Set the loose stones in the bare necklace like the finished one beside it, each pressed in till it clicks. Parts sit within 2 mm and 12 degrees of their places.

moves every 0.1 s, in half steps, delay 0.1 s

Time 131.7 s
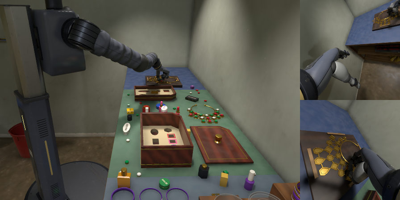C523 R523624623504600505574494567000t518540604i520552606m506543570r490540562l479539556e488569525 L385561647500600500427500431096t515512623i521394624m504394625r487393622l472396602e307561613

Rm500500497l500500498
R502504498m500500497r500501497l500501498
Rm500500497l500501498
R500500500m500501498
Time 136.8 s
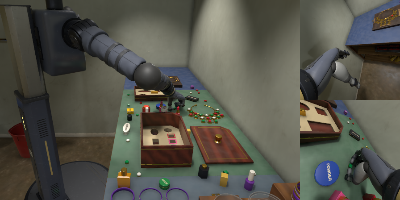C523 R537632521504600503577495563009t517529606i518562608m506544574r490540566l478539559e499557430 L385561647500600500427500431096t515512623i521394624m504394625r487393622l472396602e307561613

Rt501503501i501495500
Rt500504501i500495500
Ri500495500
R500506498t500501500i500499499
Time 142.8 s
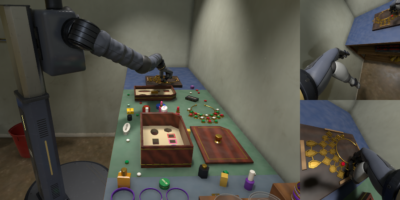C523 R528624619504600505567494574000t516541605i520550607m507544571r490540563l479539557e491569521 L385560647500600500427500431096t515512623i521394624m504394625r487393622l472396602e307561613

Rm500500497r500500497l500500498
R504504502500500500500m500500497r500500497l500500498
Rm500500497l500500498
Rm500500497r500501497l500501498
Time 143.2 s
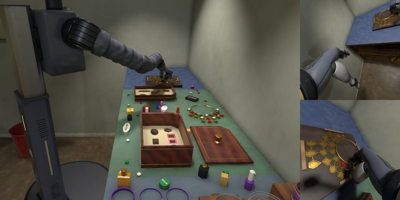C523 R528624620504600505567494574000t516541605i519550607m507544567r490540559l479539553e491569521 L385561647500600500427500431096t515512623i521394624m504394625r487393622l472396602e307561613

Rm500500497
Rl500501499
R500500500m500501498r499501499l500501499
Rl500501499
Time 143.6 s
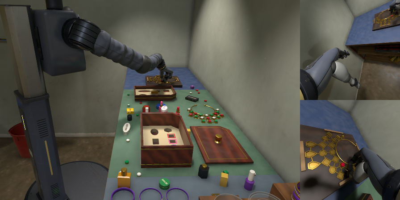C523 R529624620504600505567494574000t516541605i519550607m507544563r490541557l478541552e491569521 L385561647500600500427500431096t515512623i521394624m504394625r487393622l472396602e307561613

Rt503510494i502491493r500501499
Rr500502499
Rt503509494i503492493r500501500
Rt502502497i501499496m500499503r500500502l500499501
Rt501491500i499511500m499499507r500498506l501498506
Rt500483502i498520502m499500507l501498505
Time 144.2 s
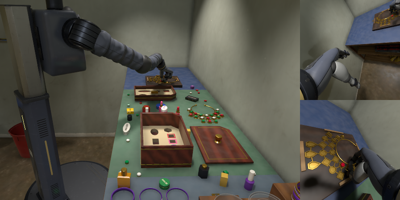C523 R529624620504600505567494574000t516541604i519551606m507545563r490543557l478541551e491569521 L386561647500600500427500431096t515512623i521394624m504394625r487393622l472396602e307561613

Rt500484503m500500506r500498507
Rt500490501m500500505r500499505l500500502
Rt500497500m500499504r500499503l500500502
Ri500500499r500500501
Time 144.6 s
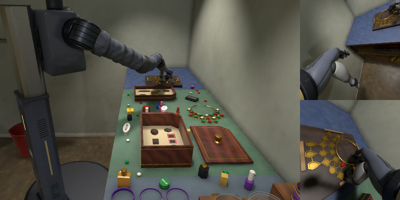C523 R529624620504600505567494574018t517524606i518570608m506544572r490540565l479539556e491569521 L386561647500600500427500431096t515512623i521394624m504394625r487393622l472396602e307561613

Rl500500502
Rt500501500
hold
R500492494498500500500i499499500
R501484490
R497472484500504500500i500499500
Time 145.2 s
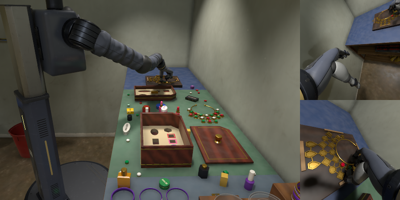C523 R529623620504600504567494574017t517525606i517570607m506543574r490540566l478539559e492569521 L386561647500600500427500431096t515512623i521394624m504394625r487393622l472396602e307561613

R489464477500506502500
R479458457500514502500
R466458432500522500500
R457462411498528500500
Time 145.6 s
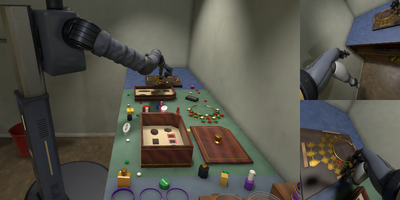C523 R526616614504600504571495570016t517525606i517569608m506543574r490540566l478539559e496570514 L386561647500600500427500431096t515512623i521394624m504394625r487393622l472396602e307561613

R452466399498530502500e520524427
R448472395500532502500e514522431
R446478395498534500500e506524436
R446482393498534500500e499524444
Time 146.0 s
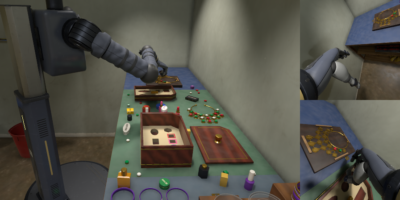C523 R517609594505600504584494554016t517525606i517569608m506543574r490540566l478539559e500576499 L386561647500600500427500431096t515512623i521394624m504394625r487393622l472396602e307561613

R444488393498534502500e497524448
R446492393498536502500e493524449
R448496397498534502500e489522455
R459500415498528500500e490518463
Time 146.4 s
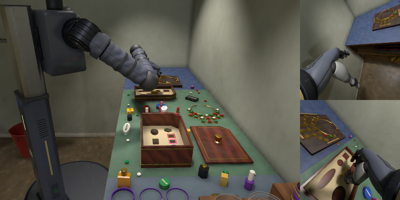C523 R505606571505600502595494531016t517525606i517569608m506543574r490540566l478539559e499581487 L386561647500600500427500431096t515512623i521394624m504394625r487393622l472396602e307561613

R467502440498520500500e513488477
R473504452498516502500e553432485
R477504453498514502500e569398492
R472516436498520502500e560394496
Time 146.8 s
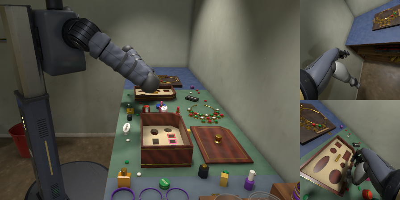C523 R497606557506600502599494515016t517525606i517569608m506543574r490540566l478539559e503577480 L386561647500600500427500431096t515512623i521394624m504394625r487393622l472396602e307561613

R461532418498526502500e546402501
R463554418498526502500e528434502
R472576438498520502500e504490498
R484582463498512502500e490524495
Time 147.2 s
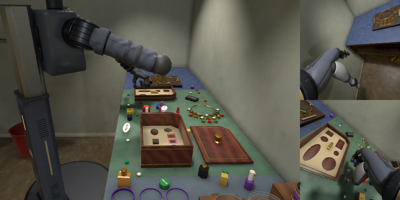C523 R490612541506600501600494499016t517525606i517569608m506543574r490540566l478539559e513558480 L386561647500600500427500431096t515512623i521394624m504394625r487393622l472396602e307561613

R493574484
R498552496500502500500
R498528500
R500510502
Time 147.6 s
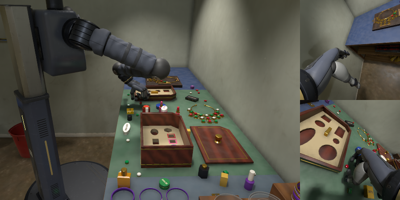C523 R488627536505600500600495493016t517525606i517569608m506543574r490540566l478539559e511564479 L386561647500600500427500431096t515512623i521394624m504394625r487393622l472396602e307561613

hold
R500502500
hold
hold
R500502500500498500500
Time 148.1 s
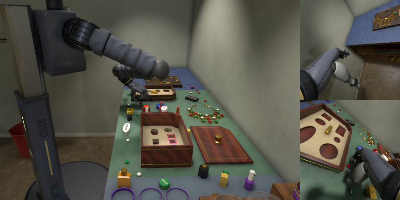C523 R488629536505600500600495493016t517525606i517569608m506543574r490540566l478539559e510565479 L386561647500600500427500431096t515512623i521394624m504394625r487393622l472396602e307561613

R504514498500490500500t501504500i500495500
R508524498500482500500
R508522498500486500500t501504500i501495500
R504512500i500495500
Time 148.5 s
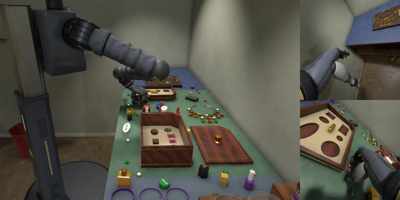C523 R489632536505600500600495502011t517528606i518565608m506543574r490540566l478539559e511564477 L386561647500600500427500431096t515512623i521394624m504394625r487393622l472396602e307561613

Rt500502501i500495500
Rt500502501i500495500
Rt500503501i500495500
Rt500504501i500495500
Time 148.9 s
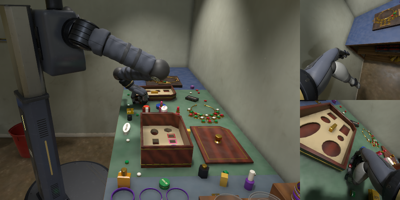C523 R489632537505600500600495503006t517530605i518559608m506543574r490540566l478539559e511564476 L385561647500600500427500431096t515512623i521394624m504394625r487393622l472396602e307561613

Ri500495500
Rt500501500i500499499
R500500500t501503499i501497498m500500497r500501498l501500498
Rt501503498r500500497
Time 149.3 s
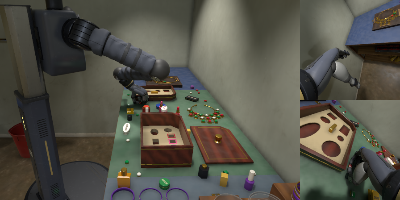C523 R489632537505600500600495503003t517532606i518558608m506543574r490540566l478539559e511564476 L385561647500600500427500431096t515512623i521394624m504394625r487393622l472396602e307561613

Rt501504499i501495498m500500497r500500497l501501497
Ri501494497m500500497r500500497
R500500500m500500497r500500497l500500498
Rt500502499i500496499m500500499r500500499l500500499
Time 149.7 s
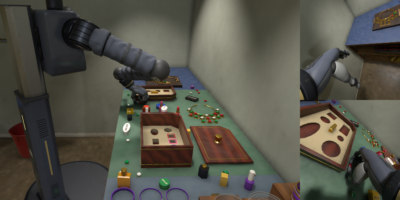C523 R489632537505600500600495503003t518533606i519558608m506543569r490540562l479540556e511564476 L386561647500600500427500431096t515512623i521394624m504394625r487393622l472396602e307561613

Rt500501500i500499500m500500501r500500501l500500501
Rt500499500i500501500m500500502r500500502
Rt500497500i500503500
Rt500496500i500504500
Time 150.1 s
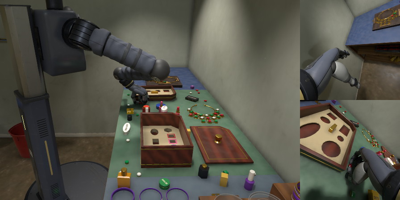C523 R489632537505600500600495503004t518533606i518559608m506543570r490540563l479540556e511564476 L386561647500600500427500431096t515512623i521394624m504394625r487393622l472396602e307561613

Rt499494500i499507500m500500501
Rt499491501i499509499m500500502r500500502l500500501
Rt499491502i499507499m500500503l500500502
Rt499493501i499503500r500500502
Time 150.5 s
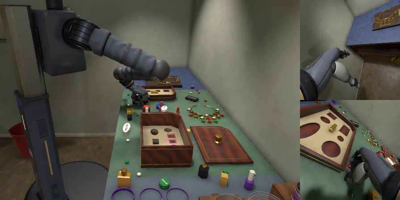C523 R489632537505600500600495502015t517525606i518567608m506543572r490540564l479540557e511564476 L386561647500600500427500431096t515512623i521394624m504394625r487393622l472396602e307561613

Rm500500502
R498500498t500497500r500500501l500499501
R498492498
R500486498t500499500
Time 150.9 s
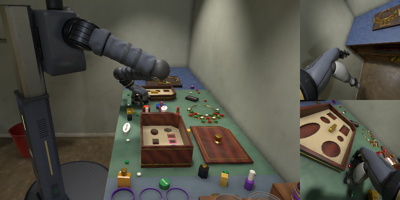C523 R489632536505600500600495503021t516520607i517569608m506543574r490540565l478539559e511564476 L386561647500600500427500431096t515512623i521394624m504394625r487393622l472396602e307561613

R500488498t500504500
Rt500505500
hold
hold
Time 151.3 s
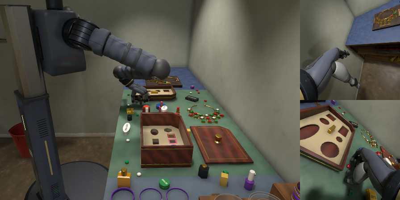C523 R489630536505600500600495503018t517524607i517569608m506543574r490540566l478539559e511563476 L386561647500600500427500431096t515512623i521394624m504394625r487393622l472396602e307561613

R498496502
R496494502
R496494502
hold
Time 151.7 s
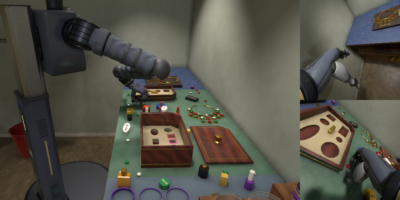C523 R489629536505600500600495502017t517525607i517569608m506543574r490540566l478539559e511563476 L386561647500600500427500431096t515512623i521394624m504394625r487393622l472396602e307561613

hold
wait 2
R502512500500506500500t501503500i501495500
R506522498500510500500
R504520498500508500500t501503500i501495500
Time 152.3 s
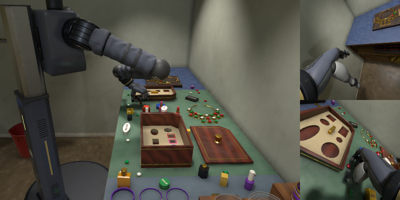C523 R489630536505600500600495501015t517525607i517568608m506543574r490540566l478539559e511564477 L386561647500600500427500431096t515512623i521394624m504394625r487393622l472396602e307561613

R502510500t500503500i500495500
R502506500i500495500
Rt501503500i501495499
Rt501503501i501495500
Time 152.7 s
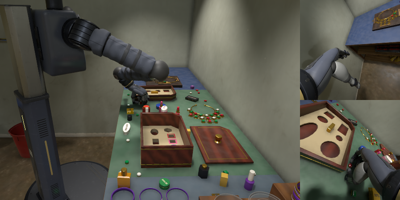C523 R489632536505600500600495497008t517529606i518561608m506543574r490540566l478539559e510565477 L385561647500600500427500431096t515512623i521394624m504394625r487393622l472396602e307561613

Rt501504501i501495500
Rt501501501i499500500
Rt501501499i500499498m500500499
R502504498t501503498i501496497m500500497r500500497l501501498
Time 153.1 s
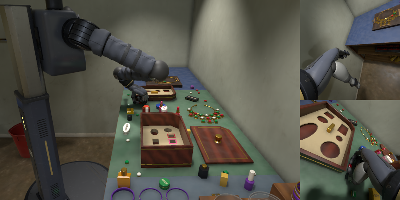C523 R489632537505600500600495497004t517532606i519558608m506543574r490540566l478539559e510565477 L385561647500600500427500431096t515512623i521394624m504394625r487393622l472396602e307561613

R502494498
R500478498t500503499i501495498m500500497r500500497l501501497
R500452502m500500497r500500497e510478503
R502430506m500500497l500500498e514468507
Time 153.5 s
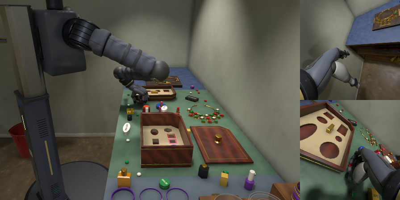C523 R489631536505600500600495497003t518533606i519558607m506543571r491540563l479540557e510565477 L386561647500600500427500431096t515512623i521394624m504394625r487393622l472396602e307561613

R505408520500496500500m500500497r500500497l500500498e517456515
R508400539500490500500e522430535
R512414567500484500500m500500497r500500497l500500498e524400562
R519438593498478500500e514402575
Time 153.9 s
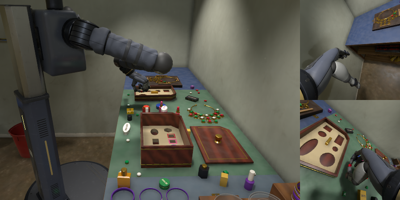C523 R490613541505600501600495501002t518533606i519558608m506543567r491540560l479540554e514555480 L386561647500600500427500431096t515512623i521394624m504394625r487393622l472396602e307561613

R524460610498476500500m500500497r499501498l500501498e502432568
R523480616500474500500e492468560
R525494618502472500500e487486557
R525502618502472500500m500501499r500502499l500501499e483498557
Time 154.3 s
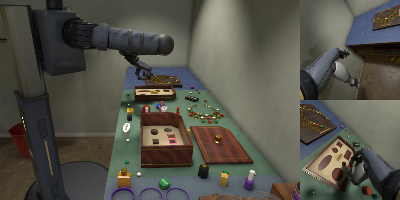C523 R495603563505600500598495518002t518533606i519558608m506543564r490541557l479541552e515540495 L386561647500600500427500431096t515512623i521394624m504394625r487393622l472396602e307561613

R525508620500472500500e481512553
R525514620502472500500e477516555
R525520618502472500500e473514558
R525524618502472500500e468512560
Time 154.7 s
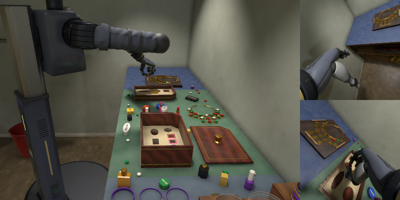C523 R500604588505600501593495537003t518533606i519558608m506544563r490542556l478542551e511540507 L386561647500600500427500431096t515512623i521394624m504394625r487393622l472396602e307561613

R525528616502472500500e462516564
R525532614502472500500e456522564
R523540614502472498500e444528571
R522546609502474498500e432534574
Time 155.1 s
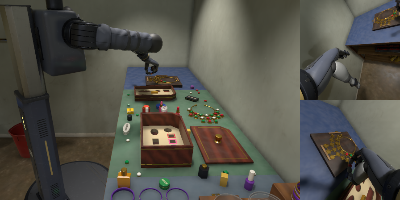C523 R505609613504600502583496555003t518533606i519558608m506544563r490542556l478542551e503543521 L386561647500600500427500431096t515512623i521394624m504394625r487393622l472396602e307561613

R519548591502480500500e426536570
R516548569502484500500e427544556
R510542541502490498500e442542537
R505540518502494498500
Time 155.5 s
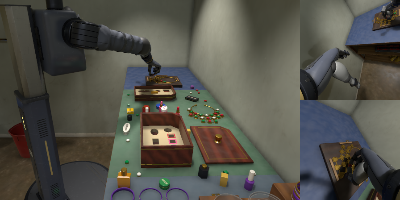C523 R509618633503600503573496568003t518533606i519558608m506544563r490542556l478542551e487550536 L386561647500600500427500431096t515512623i521394624m504394625r487393622l472396602e307561613

R504530506
R502522500
R500514498
R500510498
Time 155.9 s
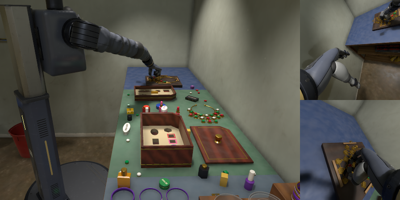C523 R510624636504600504572495570003t518533606i519558608m506544563r490542556l478542551e481555539 L386561647500600500427500431096t515512623i521394624m504394625r487393622l472396602e307561613

hold
R500502500
hold
hold
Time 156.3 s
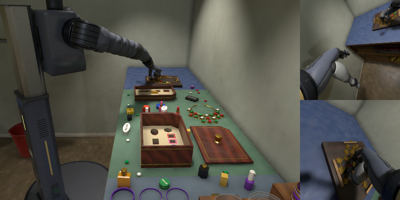C523 R510625635504600504572495570003t518534606i519558608m506544563r490542556l478542551e481555539 L386561647500600500427500431096t515512623i521394624m504394625r487393622l472396602e307561613

Rt499501499i500496498
R498498500t500501500i500499500
R500496500t500499500i500501500
R500494500t500497501i500502500
